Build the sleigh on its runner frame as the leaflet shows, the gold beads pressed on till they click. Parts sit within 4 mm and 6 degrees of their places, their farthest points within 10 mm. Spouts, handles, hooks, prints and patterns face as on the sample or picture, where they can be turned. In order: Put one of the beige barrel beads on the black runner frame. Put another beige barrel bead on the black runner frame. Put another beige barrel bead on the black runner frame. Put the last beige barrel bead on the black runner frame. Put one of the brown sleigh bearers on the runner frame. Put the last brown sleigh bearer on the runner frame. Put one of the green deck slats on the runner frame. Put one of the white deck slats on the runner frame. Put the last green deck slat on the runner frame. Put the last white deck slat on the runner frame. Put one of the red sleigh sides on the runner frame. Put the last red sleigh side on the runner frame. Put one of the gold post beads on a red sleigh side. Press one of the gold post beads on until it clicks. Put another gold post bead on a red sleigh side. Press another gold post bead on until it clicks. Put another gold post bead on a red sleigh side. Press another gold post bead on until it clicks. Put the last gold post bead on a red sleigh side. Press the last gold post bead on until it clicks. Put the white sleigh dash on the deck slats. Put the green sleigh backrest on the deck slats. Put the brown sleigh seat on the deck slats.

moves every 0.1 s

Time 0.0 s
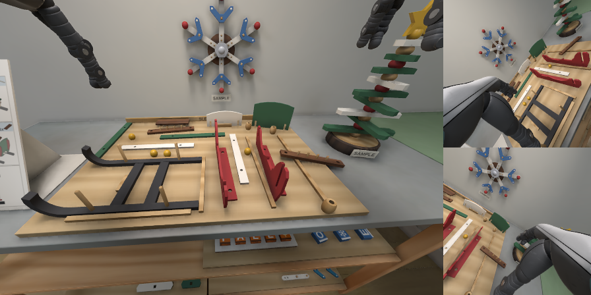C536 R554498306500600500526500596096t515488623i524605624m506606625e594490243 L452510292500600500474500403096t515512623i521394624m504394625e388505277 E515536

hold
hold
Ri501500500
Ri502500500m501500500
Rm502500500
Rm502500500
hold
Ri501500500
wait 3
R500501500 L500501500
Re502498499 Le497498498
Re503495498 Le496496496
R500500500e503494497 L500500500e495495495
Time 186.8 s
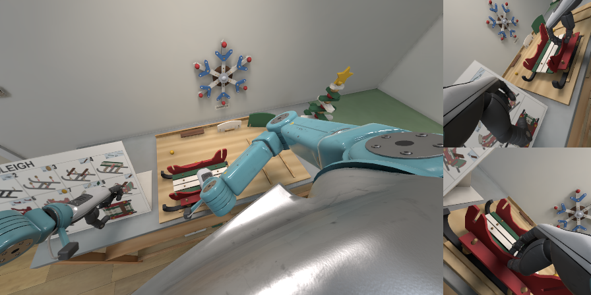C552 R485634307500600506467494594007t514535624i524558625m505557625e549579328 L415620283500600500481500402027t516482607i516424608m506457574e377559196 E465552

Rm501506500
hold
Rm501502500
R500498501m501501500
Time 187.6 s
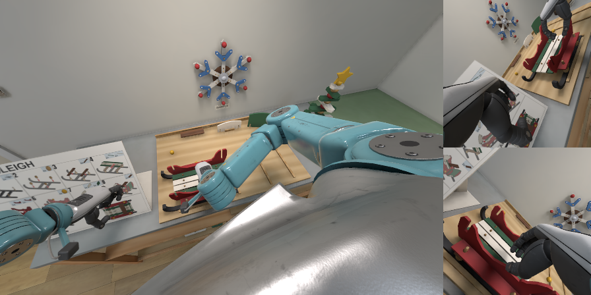C552 R485624310501600506466494594024t515528624i524566625m506566625e548573331 L415620283500600500481500402027t516482607i516424608m506457574e377559196 E465552

R497463536500498496500e511468515
R503473544501498496500e522469513
R513483548501498495500e533472509
R522490547501498495500e541475504
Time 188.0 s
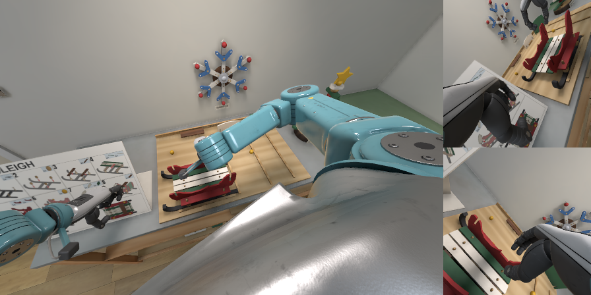C552 R486612327507599507463496593035t515522624i524572625m506572625e556561336 L415620283500600500481500402027t516482607i516424608m506457574e377559196 E465552

R531496543500498496500e547478498
R537500540501498496500e549481493
R541504536501498496500e548484488
R543508532501498497500e545485484
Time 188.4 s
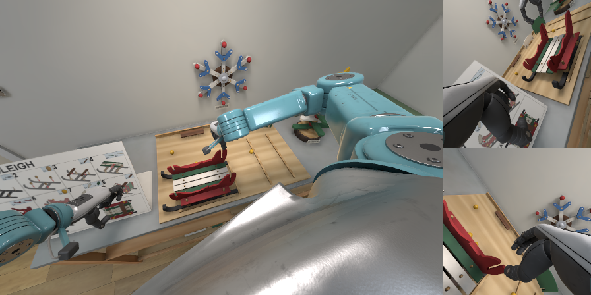C552 R502611345513599508460498592035t515522624i524572625m506572625e577552333 L415620283500600500481500402027t516482607i516424608m506457574e377559196 E465552

R544512529501498497500
R545516527501499497500
R545521524500499497500
R543525522500499498500
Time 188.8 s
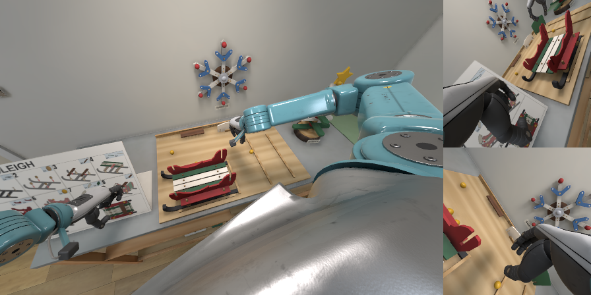C552 R519617355517598509458499591035t515522624i524572625m506572625e593547325 L415620283500600500481500402027t516482607i516424608m506457574e377559196 E465552

R539531519501499498500
R535537516501499498500
R528543512
R520545508500500499500
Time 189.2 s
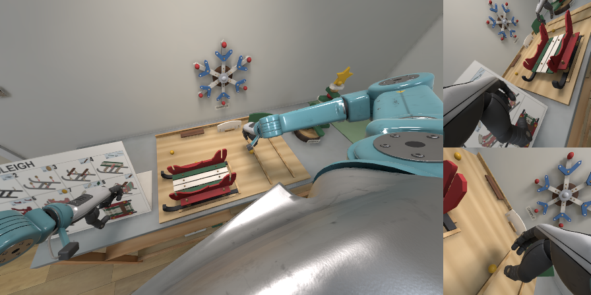C552 R536634363520598510456500590035t515522624i524572625m506572625e598548321 L415620283500600500481500402027t516482607i516424608m506457574e377559196 E465552

R511539504
R505529502
R501516501
R500505500
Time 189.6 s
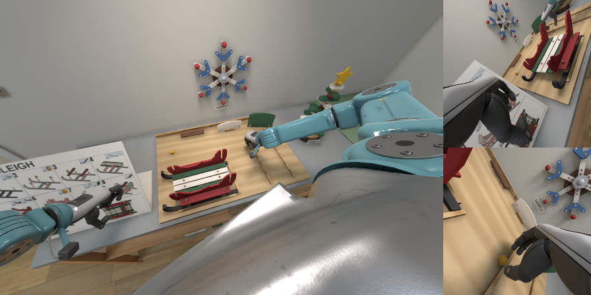C552 R539647364520597510456500590035t515522624i524572625m506572625e595553322 L415620283500600500481500402027t516482607i516424608m506457574e377559196 E465552

hold
hold
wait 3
R500505500500499500500
R500511500
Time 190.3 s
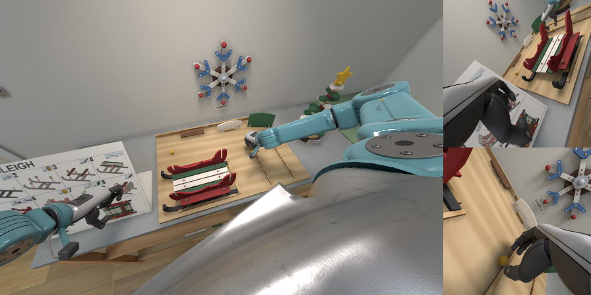C552 R539647365520597510456500590035t515522624i524572625m506572625e595554322 L415620283500600500481500402027t516482607i516424608m506457574e377559196 E465552

R500514500e493505504
R499513500t500503500i499498500m500497500
R499510500i499499500m500499500
R500508500t500506499i499497499m500498499
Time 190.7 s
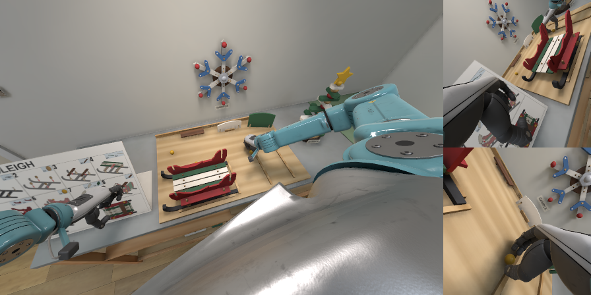C552 R539653365520597510456500590031t515524624i524571625m506570625e593556323 L415620283500600500481500402027t516482607i516424608m506457574e377559196 E465552

Rt500499500i500499500m500500501
Rt501504500i500499500m500498500
Rt501505499i500498500m500497499
Ri500498500
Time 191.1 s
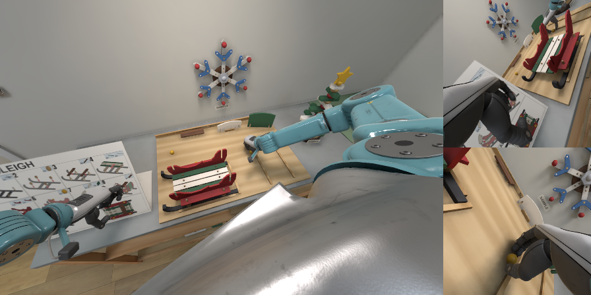C552 R539654365520597510456500590026t515527624i523569625m506568625e592557323 L415620283500600500481500402027t516482607i516424608m506457574e377559195 E465552

Rt500502500i500497500m500496500
Ri500492500m500497501
Rt499501501i500497500m500497501
Rt500502500i500496500m500496500
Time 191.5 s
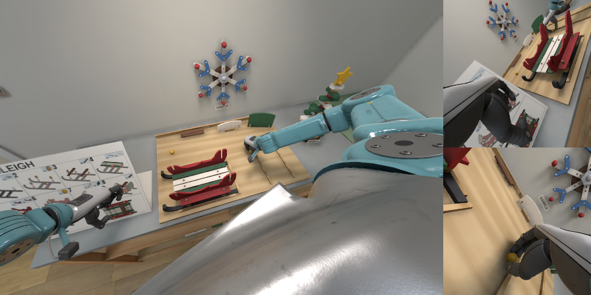C552 R539654365520597510456500590020t515529624i523563625m506564625e592557323 L415620283500600500481500402027t516482607i516424608m506457574e377559196 E465552

Rt500503500i500496500m500495500
Rt500499500i500501500m500498500
Rt500503499i500500499m500500499
Rt500504499
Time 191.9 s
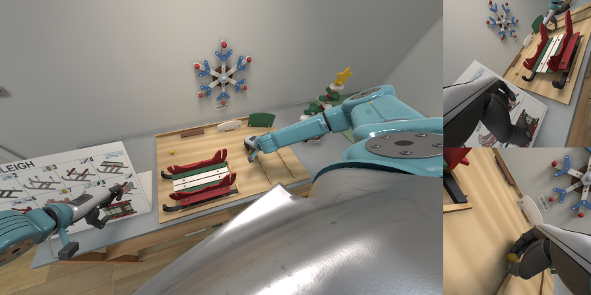C552 R539654365520597510456500590018t515529624i524563625m506562626e592556323 L415620283500600500481500402027t516482607i516424608m506457574e377559196 E465552

Rt501505499i500498500m500499499
hold
Rt500503500m500498500
hold
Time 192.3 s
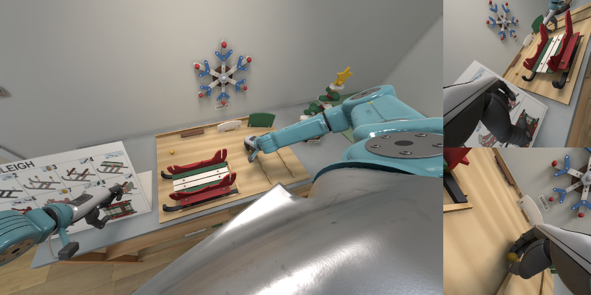C552 R539654365520597510456500590017t515531624i524563625m507563625e592556323 L415620283500600500481500402027t516482607i516424608m506457574e377559196 E465552

R500498501500499500500
R500489503500495500500t501504499i499497499m500498499
R499479506500490500500
R497475507500485500500
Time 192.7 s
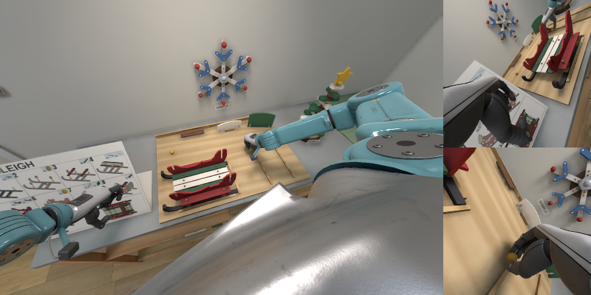C552 R539649366519597512449500586016t515531624i523562625m507562625e595553322 L415620283500600500481500402027t516482607i516424608m506457574e377559196 E465552

R496476507500482500500
R495478504500481500500
R495480502500482499500
R494481499501482500500
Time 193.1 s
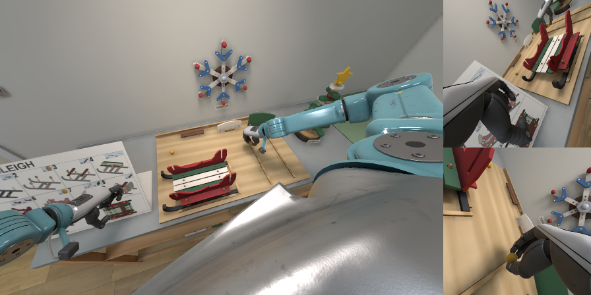C552 R537639368516597516428500569016t515531624i523562625m507562625e599547320 L415620283500600500481500402027t516482607i516424608m506457574e377559196 E465552

R493481495501481500500
R492482492500481500500
R491483490500482500500
R489483487500482500500
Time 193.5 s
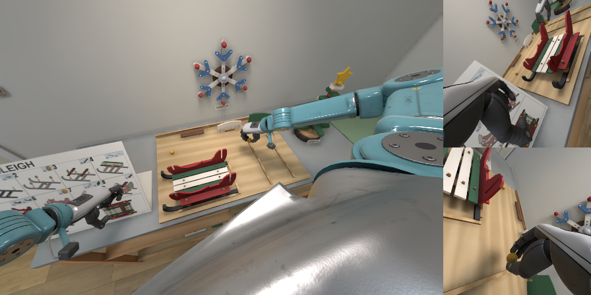C552 R533632365511597521412500547016t515531624i523562625m507562625e603543317 L415620283500600500481500402027t516482607i516424608m506457574e377559196 E465552

R488483484500481499500
R487484480501481499500
R487485477501481500500
R486484474500481500500
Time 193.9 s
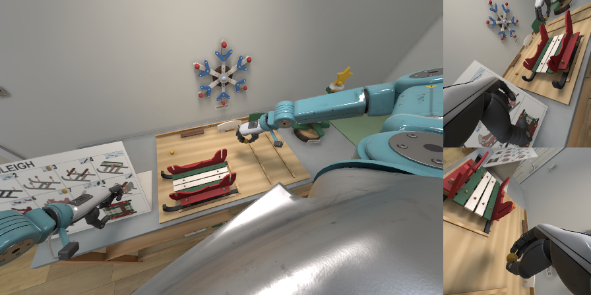C552 R528624357505597524402500521016t515531624i523562625m507562625e605541315 L415620283500600500481500402027t516482607i516424608m506457574e377559196 E465552

R485484472500481500500
R483484469500481500500
R482484466500482500500
R481484462500482500500t500505499m500499500
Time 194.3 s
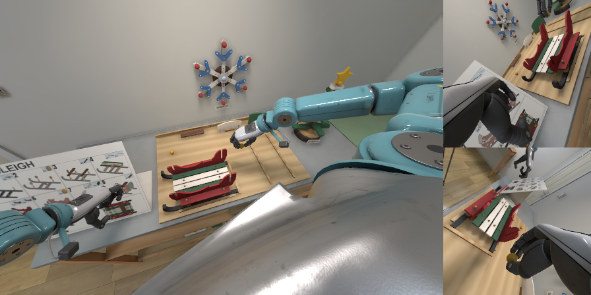C552 R520617344498597525400500494016t515531624i523562625m507562625e606540314 L415620283500600500481500402027t516482607i516424608m506457574e377559196 E465552

R480484460500481500500
R479484458500481500500
R479485456500482500500
R479490455500483500500
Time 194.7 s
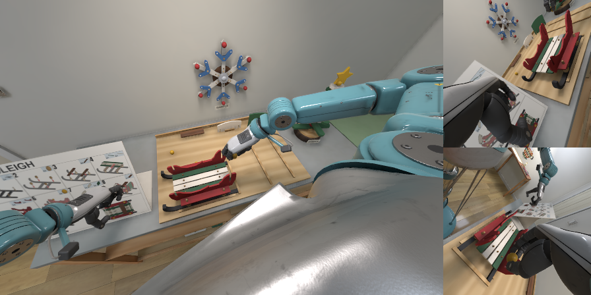C552 R511610326491597524406500467016t515531624i523563625m507562625e604540316 L415620283500600500481500402027t516482607i516424608m506457574e377559196 E465552

R479498455500484500500e482504518
R482515461500487500500
R486531471500490500500
R492543483499494500500
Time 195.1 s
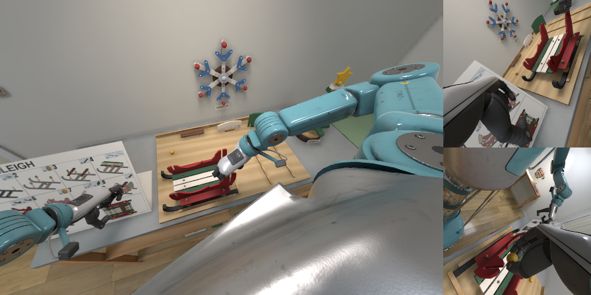C552 R503616310487597523414501449016t515531624i523563625m507562625e596544324 L415620283500600500481500402027t516482607i516424608m506457574e377559196 E465552

R497545493m500498500
R500539498t500505498i500496499m500497499
R501528500t501506498
R500515500t501505499
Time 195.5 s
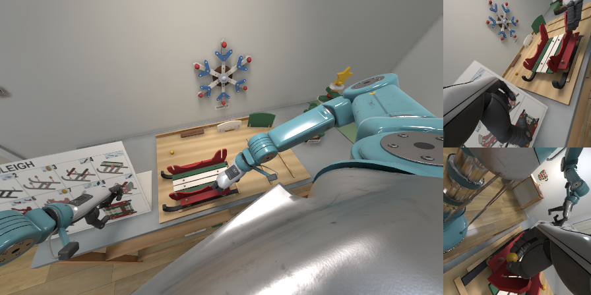C552 R502631308487597522415500447016t515531624i524562625m507562625e590552326 L415620283500600500481500402027t516482607i516424608m506457574e377559196 E465552

R500505500t501504500i500497500m499498500
hold
Rt500504499i499497499m500499500
hold
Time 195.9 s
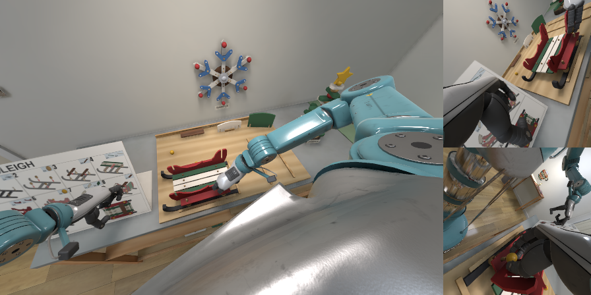C552 R503634308486597522415500447016t515531625i524562626m506561626e590552326 L415620283500600500481500402027t516482607i516424608m506457574e377559196 E465552

hold
hold
hold
R498501500501500501500
